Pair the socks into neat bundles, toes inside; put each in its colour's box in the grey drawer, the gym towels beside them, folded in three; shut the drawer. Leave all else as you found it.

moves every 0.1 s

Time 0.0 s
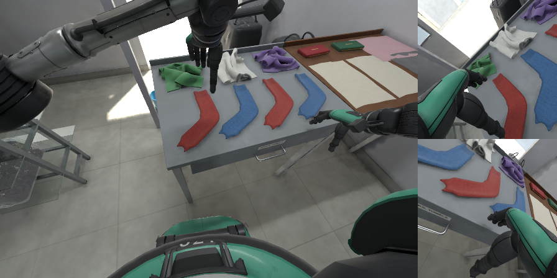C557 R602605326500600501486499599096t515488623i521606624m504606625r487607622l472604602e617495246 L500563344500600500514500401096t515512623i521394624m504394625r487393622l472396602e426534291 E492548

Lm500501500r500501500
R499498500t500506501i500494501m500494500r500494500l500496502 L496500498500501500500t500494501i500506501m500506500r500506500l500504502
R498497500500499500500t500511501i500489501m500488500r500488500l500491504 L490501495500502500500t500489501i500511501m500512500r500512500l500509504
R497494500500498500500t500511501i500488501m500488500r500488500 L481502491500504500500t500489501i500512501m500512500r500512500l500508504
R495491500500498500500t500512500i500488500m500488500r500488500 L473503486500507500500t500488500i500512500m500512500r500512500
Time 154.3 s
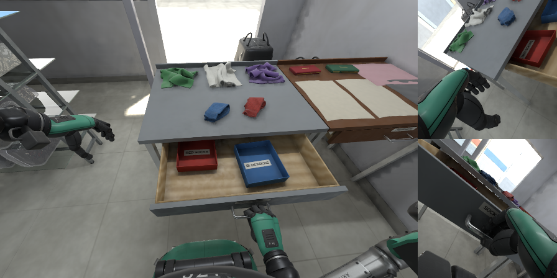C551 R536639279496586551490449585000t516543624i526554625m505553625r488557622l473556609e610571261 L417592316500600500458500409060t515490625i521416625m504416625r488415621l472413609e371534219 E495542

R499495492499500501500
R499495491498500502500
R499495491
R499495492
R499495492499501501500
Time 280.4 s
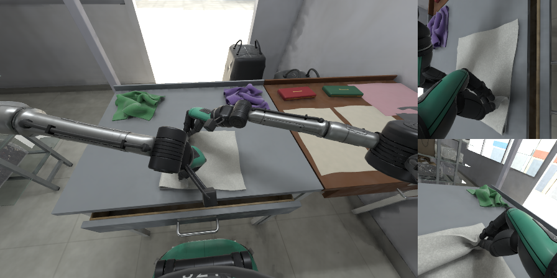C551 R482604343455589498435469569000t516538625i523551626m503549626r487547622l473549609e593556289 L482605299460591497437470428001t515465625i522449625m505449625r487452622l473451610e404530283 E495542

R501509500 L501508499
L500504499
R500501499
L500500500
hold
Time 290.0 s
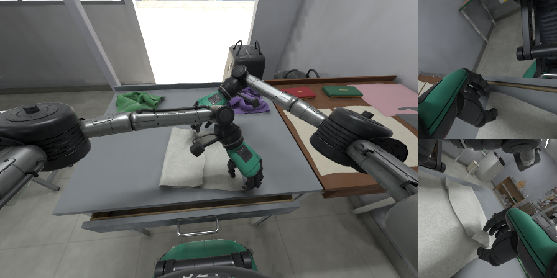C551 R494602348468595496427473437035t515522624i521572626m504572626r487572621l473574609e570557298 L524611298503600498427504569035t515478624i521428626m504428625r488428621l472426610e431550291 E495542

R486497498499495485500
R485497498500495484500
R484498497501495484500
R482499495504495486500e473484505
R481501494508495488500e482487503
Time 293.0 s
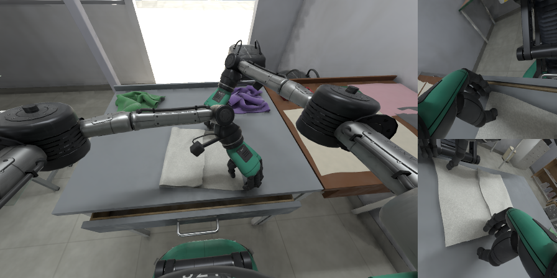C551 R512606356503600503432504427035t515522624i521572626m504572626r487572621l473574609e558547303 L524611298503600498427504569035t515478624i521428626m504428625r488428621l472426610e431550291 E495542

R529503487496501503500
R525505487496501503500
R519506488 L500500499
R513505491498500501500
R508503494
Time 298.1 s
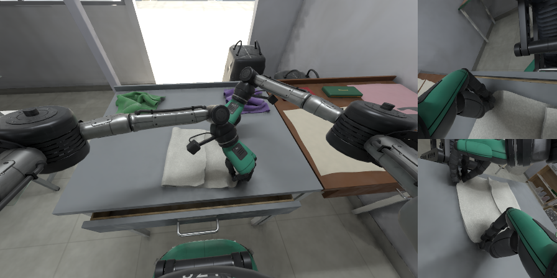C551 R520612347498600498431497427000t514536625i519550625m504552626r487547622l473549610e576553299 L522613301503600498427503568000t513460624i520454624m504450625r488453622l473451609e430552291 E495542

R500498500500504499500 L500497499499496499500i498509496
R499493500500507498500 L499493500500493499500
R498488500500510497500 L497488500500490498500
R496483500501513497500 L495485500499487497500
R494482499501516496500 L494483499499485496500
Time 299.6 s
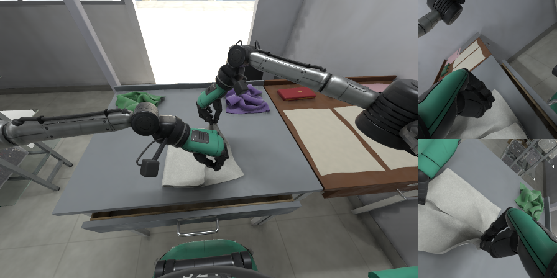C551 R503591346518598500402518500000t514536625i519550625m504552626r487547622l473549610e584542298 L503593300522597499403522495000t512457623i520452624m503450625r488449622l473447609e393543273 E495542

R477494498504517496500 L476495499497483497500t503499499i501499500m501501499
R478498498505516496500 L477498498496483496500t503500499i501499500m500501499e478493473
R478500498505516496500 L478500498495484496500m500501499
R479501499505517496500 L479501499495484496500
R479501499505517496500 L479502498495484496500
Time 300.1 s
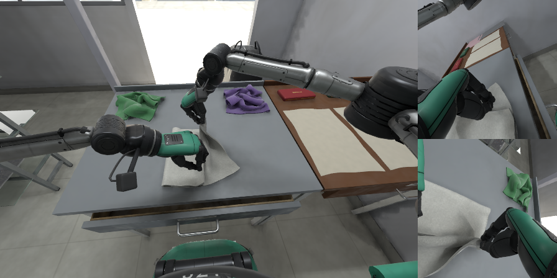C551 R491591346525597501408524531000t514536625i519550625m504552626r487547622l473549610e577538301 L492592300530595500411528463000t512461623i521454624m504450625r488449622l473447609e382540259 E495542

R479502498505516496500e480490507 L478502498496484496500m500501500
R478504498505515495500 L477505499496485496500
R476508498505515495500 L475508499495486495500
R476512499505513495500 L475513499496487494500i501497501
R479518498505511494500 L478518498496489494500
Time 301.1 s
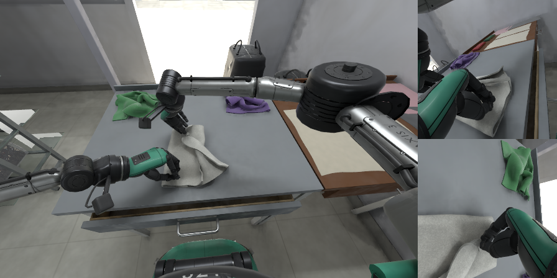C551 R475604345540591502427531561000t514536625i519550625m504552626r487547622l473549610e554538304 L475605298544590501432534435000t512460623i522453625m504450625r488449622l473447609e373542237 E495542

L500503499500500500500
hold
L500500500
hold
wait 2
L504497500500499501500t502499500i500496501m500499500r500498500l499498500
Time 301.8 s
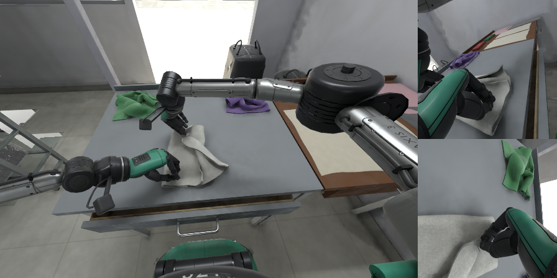C551 R475604344540592502427531561000t514536625i519550625m504552626r487547622l473549610e554539304 L475606298544590501432534435000t512460623i522453625m504450625r488449622l473447609e373542237 E495542

L509494501499497503500t502508501i502487502m500490501r499490501l498489501e502498509
L516491502498495505500t502520501i501474502m499481501r500479501l497481501e504501515
L521489504498493507500t501523501i501473502m500479501r500476500l500481500
L525489507498490509500t500517500i499479498m501485499r501484499l502484499
L528489509498488509500t500508500m501489499r500491499l502490499
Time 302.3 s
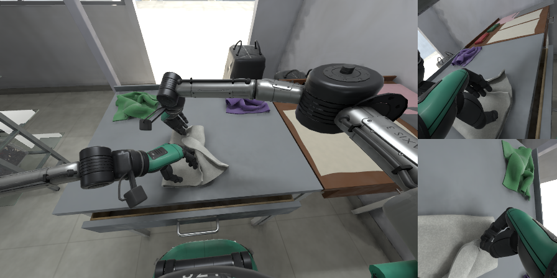C551 R475605345540592502427531561000t514536625i519550625m504552626r487547622l473549610e553539304 L485601301532595503437524426042t514483624i522425626m504427626r488424622l472424610e377545246 E495542

L531491510498488509500
L532494510498489510500t501501500
L533498510499490510500t501500500i499500500e537512549
L533501510499490509500i499501500e542509547
L533503511499491508500
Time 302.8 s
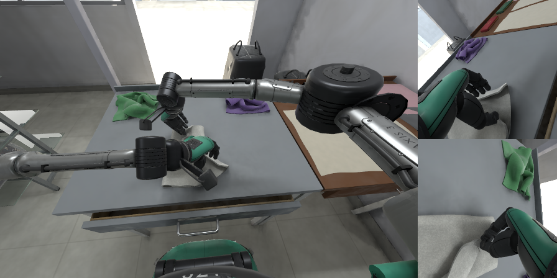C551 R475605345540592502427531561000t514536625i519550625m504552626r487547622l473549610e553539304 L501600307516599504450512414047t515484624i521422626m504422625r487422622l472420609e394553271 E495542

L532506511498491508500
L528508512498491509500
L522512511498491509500
L514517508499493506500
L506520504500496503500
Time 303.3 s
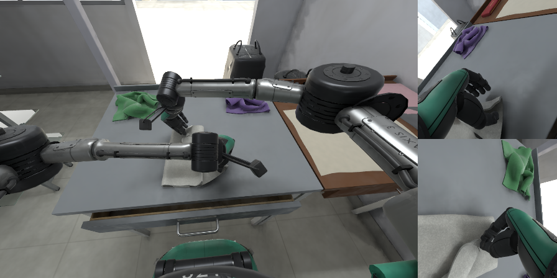C551 R475604345540592502427531561000t514536625i519550625m504552626r487547622l473549610e553539304 L512607312502600502463502407047t515484624i521423626m504422625r487422622l472420609e416557284 E495542

L501517502e505504501
L500512501500500501500
hold
L501502499500500500500
L500500499
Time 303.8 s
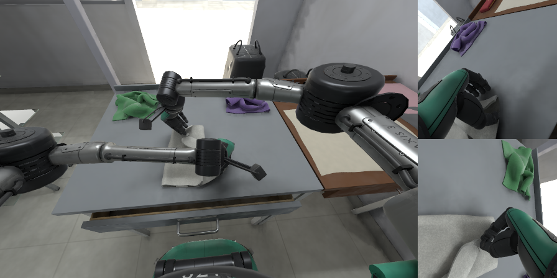C551 R475604344540592502427531561000t514536625i519550625m504552626r487547622l473549610e553539304 L513611313501600502463502407047t515484624i521423626m504422625r487422622l472420609e418559285 E495542

hold
hold
hold
L500501501t500495500i500505500m500505500r500505500l500505500
L499502501
L499502500t500495500i500506500m500505500r500505500
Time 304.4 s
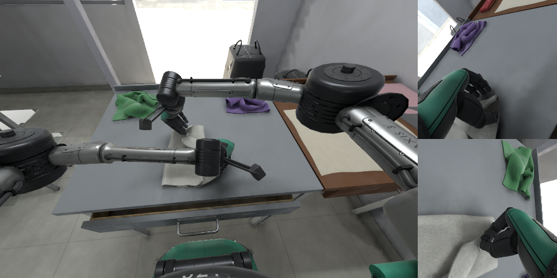C551 R475604344540592502427531561000t514536625i519550625m504552626r487547622l473549610e553539304 L512611313501600502463502407040t515481624i521426626m504426625r487425622l472424609e417559284 E495542

Lt500496500i500506500m500505500r500505500l500505500
L500500500t500496500i500506500m500505500r500505500l500505500
Lt500496500i500506500m500505500r500505500l500505500
Lt500496500i500506500m500505500r500505500l500505500
Lt500496500i500506500m500505500r500505500l500505500
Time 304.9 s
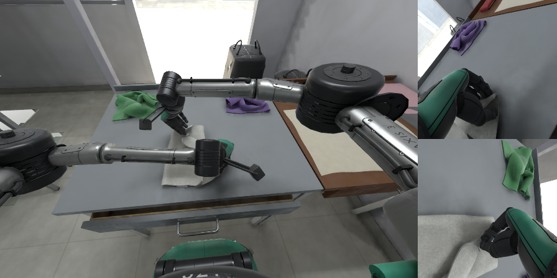C551 R475604344540592502427531561000t514536625i519550625m504552626r487547622l473549610e554539304 L512612313501600502463502407026t515475624i521435626m504433625r487432622l472431609e417559284 E495542

Lt500496500i500506500m500505500r500505500l501506500
Lt500496500i500506500m500505500r500506500l501506500
Lt500495500i500506500m500505500r500506500l500506500
Lt500495500i500506500m500505500r500506500l500505500
Lt500495500i500507500m500505500r500506500l500505500
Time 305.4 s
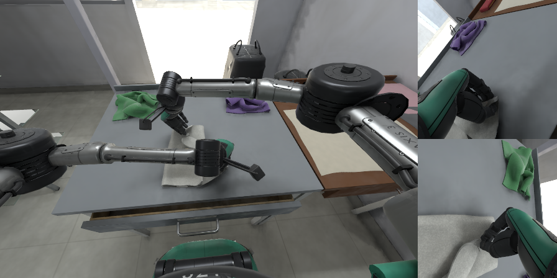C551 R475604344540592502427531561000t514536625i519550625m504552626r487547622l473549610e554539304 L512612313501600502463502407012t515469624i521444626m504441625r487441622l472440609e417559284 E495542

Lt500495500i500507499m500505500r500506500l500506500
Lt500495500i500507498m500505500r500506500l500506500
Lt500495500i500506498m500505500r500506500l500506500
Lt500494500m500505500r500506500l500506500
Lt500492500m500506500
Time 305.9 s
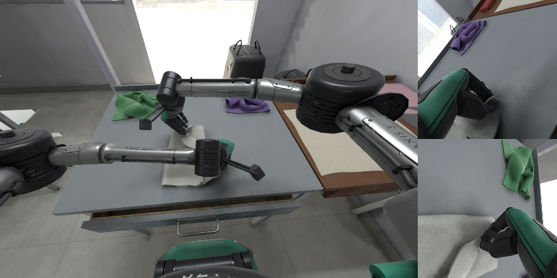C551 R475604344540592502427531561000t514536625i519550625m504552626r487547622l473549610e554539304 L512612313501600502463502407003t515466625i521449626m504448626r487450622l472449610e417559284 E495542

Lt500495499i500502499m500502499
Lt501486496i499508497m500504498
L500499500t502477492i498513495m500507497
L499496499500501500500t502472489i498516493m501508496r500501499
R500499500 L498491499500503499500m501508496
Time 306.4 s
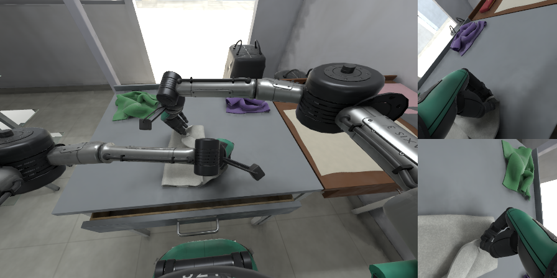C551 R475604344540592502427531561000t514536625i519550625m504552626r487547622l473549610e553539304 L512611313501600502462502408000t515464626i521448626m504450626r487453622l472451610e417559284 E495542

R500498500 L496486498500506498500i499516493
L494481497501509498500
R500498500 L491479495501511497500
R500498500 L488479492501514496500
R500497500 L484481490501515495500t504476490i496514494
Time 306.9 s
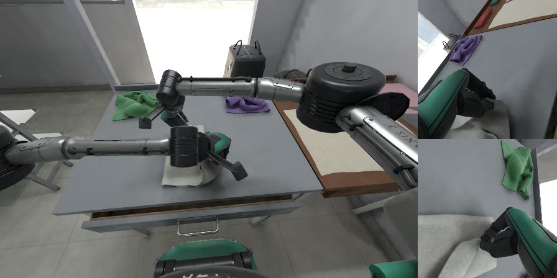C551 R475603345540592502427531561000t514536625i519550625m504552626r487547622l473549610e554538304 L508601310507600503445506417000t513461625i523450625m504449626r487453621l472451610e407554281 E495542

R499498499500500499500 L482482488502516495500e465484480
R499498499 L480485487502516495500
L479488486502516495500
L478492487502516494500
L478496489503516494500
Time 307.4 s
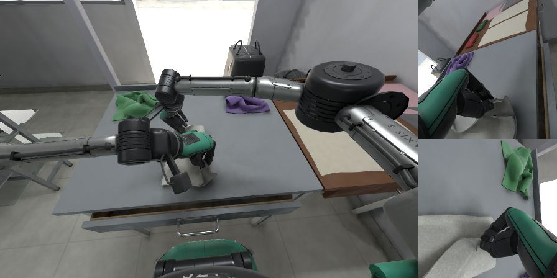C551 R475603345541591502427531561000t514536625i519550625m504552626r487547622l473549610e553538304 L497594303518598504424516437000t512462625i518449626m504449626r487453621l472451610e389547268 E495542

R499500500 L478500491503516494500
L477502492504516494500
L477503493504515494500
L476504493504515494500
R499501499 L476506494504515493500
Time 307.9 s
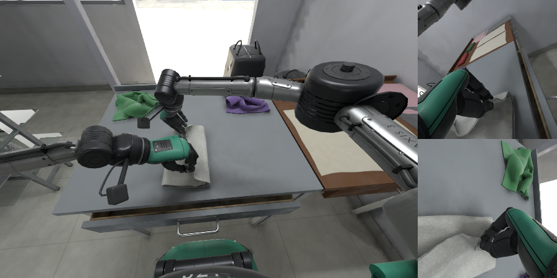C551 R475603345541591502427531561000t514536625i519550625m504552626r487547622l473549610e553538304 L485595299530595505412530463000t512462625i518448626m504449626r487453621l472451610e378542251 E495542

L477508496505515493500
R499502500 L478512496505514493500
R499502500 L479515495506513493500
R498502500 L482516496505510493500
R498501500 L486515498504508494500
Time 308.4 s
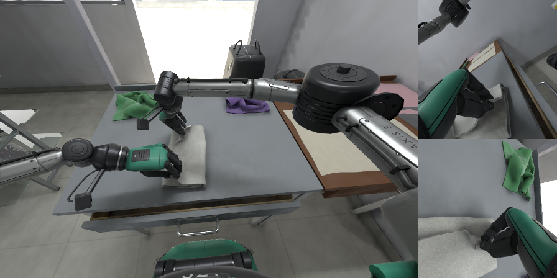C551 R474604344541591502427531561000t514536625i519550625m504552626r487547622l473549610e552539304 L475602297543590506411543485000t512462625i518448626m504449626r487453621l472451610e374545239 E495542

R499501500 L490512499503506496500
R500501500 L494508499502504498500
L497504499501502499500
hold
hold
hold
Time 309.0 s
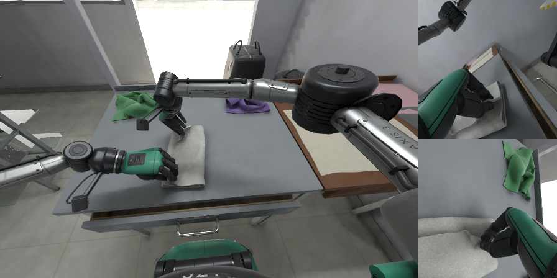C551 R474605344541591502427531561000t514536625i519550625m504552626r487547622l473549610e552539304 L472605297546589506412546491000t512462625i518448626m504449626r487453621l472451610e374547238 E495542

R497500500 L498501500
R494501501 L495502500
R493502501 L494502499
R493502501 L495501499
Re495497500 L497501499
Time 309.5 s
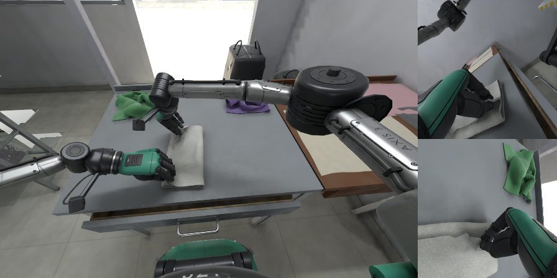C551 R471605345541591502427531561000t514536625i519550625m504552626r487547622l473549610e549540304 L470606296546589507412546491000t512462625i518448626m504449626r487453621l472451610e374546237 E495542

R499500501
hold
R500499500
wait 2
Rt503516494i502493498m500498498r500505501l499505500 Lt504484494i503509497m500502498r500495501l499495500
Rt502501498i502508500m500509499r499514501l498513501 Lt503500498i503496499m500491499r499485501l499486501
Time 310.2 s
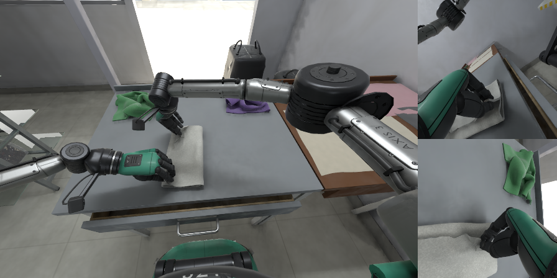C551 R470605345541591502427531561001t515536625i520550626m504553626r487550622l472551610e548539304 L470606296546589506412546491000t513462625i520448626m504448626r487451622l472449609e374546237 E495542

Rt501489499i502517501m500517500r500518501l499520500 Lt502511499i502487500m500488498r500483501l500479501
Rt500487499i500519499m500515499r500517499l500515500 Lt502514500i500485499m500485499r501488500l500486500
Rt500487500i500516499m500510500r501511499l501508499 Lt501514500i500484499m500488500r501490499l501494499
Rt500495500i500506499l501506499 Lt500506501i501493500m500494501l501496499
Ri500501500 Lt500501500
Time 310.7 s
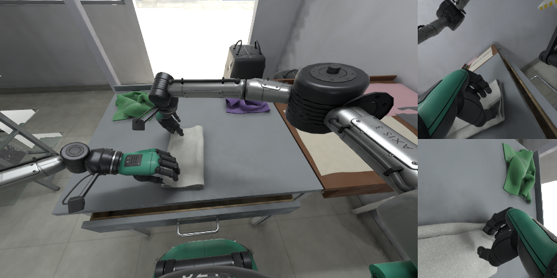C551 R471605345541591502427531561032t515524624i521570625m504570625r487570622l472570609e548539304 L470606296546589506412546491030t515476624i521431625m504431625r488432621l472431610e374546237 E495542

R500499500500500501500
R500499500500500503500l500501500 Li500501500
R500500500500500505500 L499499500
R501500501499500509500 L498499500
R500500501499500512500 L496500500
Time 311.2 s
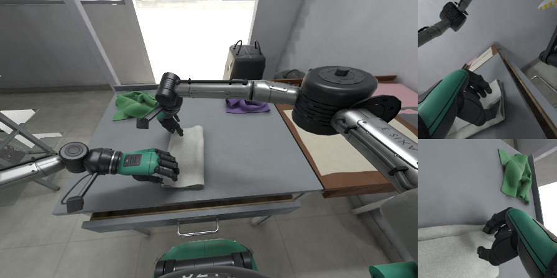C551 R470605346531595502424524561031t515524624i521570625m504570625r487570622l472572609e552540304 L469606296546589506412546491028t515475624i521431625m504432626r488431621l472429609e374546236 E495542

R497501504498501514500 L493500499
R493502506497501515500 L490500498
R491502508497500513500 L488499497
R490502509497500511500 L488499497
R489501509498500508500 L489498498
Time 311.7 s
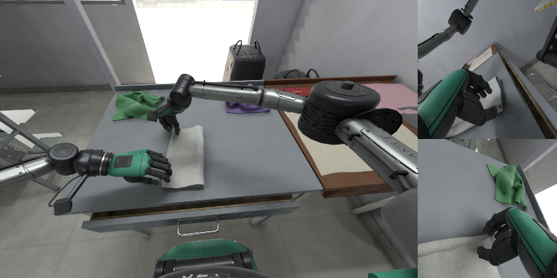C551 R465606349509600496421509561031t515524624i521570625m504570625r487570622l472572609e558546303 L464606295546589507412546491028t515475624i521431625m504432626r488431621l472429609e373544233 E495542

R488500509499501506500 L489498499
R488500509 L489497499
R488499508500500501500 L490495499
R488497506 L490493499
R489496504501500501500 L489491500
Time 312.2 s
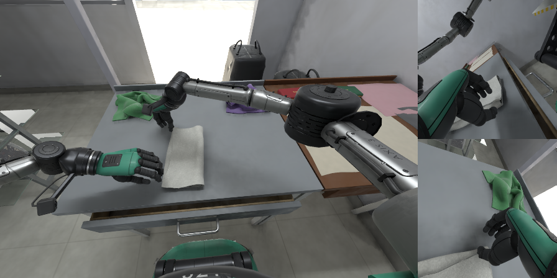C551 R459606353505600496421507561031t515524624i521570625m504570625r487570622l472572609e551547303 L458603295546589506412546491028t515475624i521431625m504432626r488431621l472429609e372542229 E495542

R491491503 L490489500
R493487501501500502500e497492501 L493489500
R496487500 L495491500
R498489500501500501500 L497493500
R499492500 L498495500
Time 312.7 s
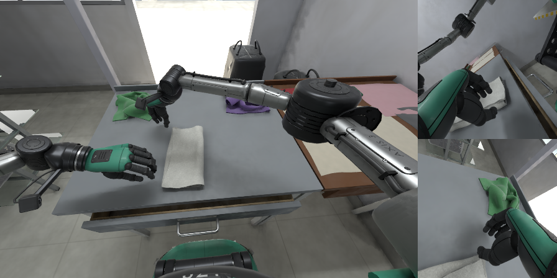C551 R455600354503600497421504561031t515524624i521570625m504570625r487570622l472572609e549545303 L455599295546589506412546491028t515475624i521431625m504432626r488431621l472429609e372539227 E495542

R499494500 L498496500
L499497500
hold
hold
hold
B500502500
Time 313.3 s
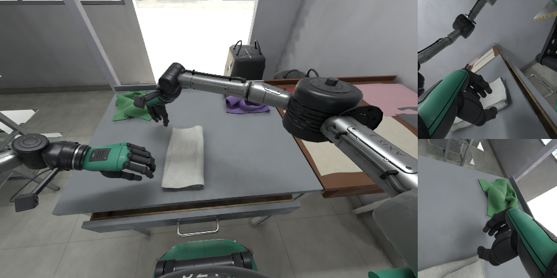C551 R455600354503600497421504561031t515524624i521570625m504570625r487570622l472572609e549544303 L454598295546589506412546491028t515475624i521431625m504432626r488431621l472429609e372539226 E495542

B500509500
B500519500
B501529500
B501538501
B501545501
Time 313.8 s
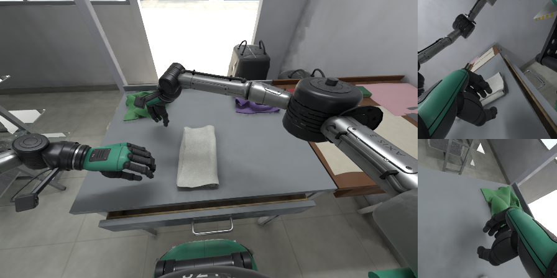C551 R455600354502600497421504561031t515524624i521570625m504570625r487570622l472572609e552544303 L454598295546589506412546491028t515475624i521431625m504432626r488431621l472429609e374539226 E495542

B501550501
B501554501
R500499500 B500556501
B500555501
B501553501
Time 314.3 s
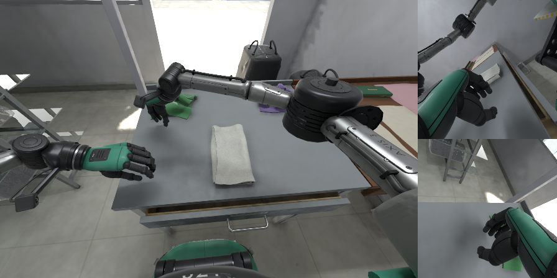C551 R456599354503600497421504561031t515524624i521570625m504570625r487570622l472572609e553544304 L455598295546589506412546491028t515475624i521431625m504432626r488431621l472429609e375539226 E495542

B501549500
B501542500
B501534501
B500525501
B500516500
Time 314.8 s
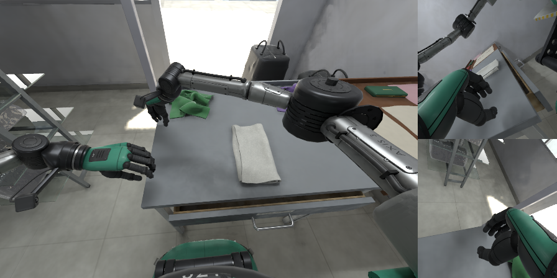C551 R456600354503600497421504561031t515524624i521570625m504570625r487570622l472572609e551544303 L455598295546588506412547491028t515475624i521431625m504432626r488431621l472429609e373539226 E495542

hold
hold
hold
hold
hold
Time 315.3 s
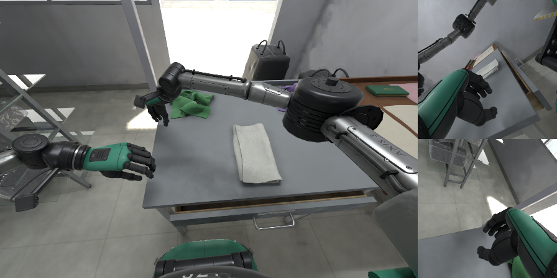C551 R455599354503600497421504561031t515524624i521570625m504570625r487570622l472572609e549544303 L454598295546589506412546491028t515475624i521431625m504432626r488431621l472429609e371539226 E495542

hold
hold
hold
R506498501500501500500t500496500i500504500m500504500r500504500l500504500 L500498505499498501500t500504500i500496500m500496500r500496500l500496500
R511496502 L498496511499495502500t500505500i500495500m500494500r500494500l500495500
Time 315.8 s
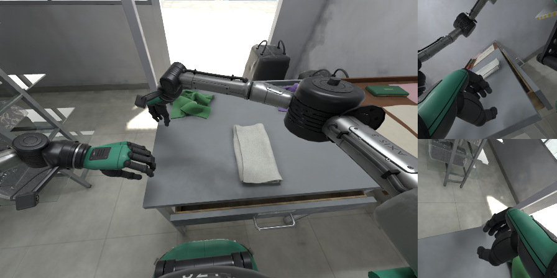C551 R457599354503600498421504561034t515522624i521571625m504572625r487572622l472574609e550544303 L454598296545589507412545489032t515477624i521430625m504430626r487429621l472427609e372539226 E495542

R518495504501502501500i500503500r500503500l500503500 L498495518498492503500
R523494506501504501500 L498494524497490504500
R528494508500505501500 L498494531497488505500t500501500
R530494509500505500500 L499493536496486505500
R530496510501505500500 L500494538496486505500
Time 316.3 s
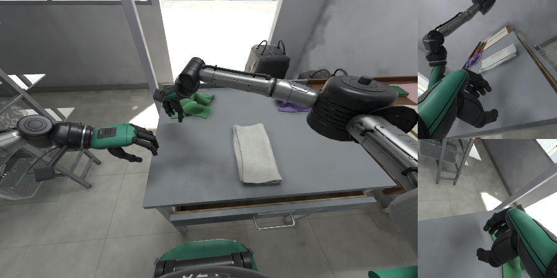C551 R470596358501600499426502567038t515520624i521573625m504574625r487574622l472576609e562543303 L453595312536593509413537468039t515480624i521426625m504426626r487425621l472424609e372541232 E495542

R528496511501505501500e521495498 L501495538496486506500
R526498512500505501500 L502497539497485506500
R524498512501504500500 L502498540497485506500
R521499513501505500500 L503498540496485506500
R519499514501505501500 L504498541496485507500e512498533
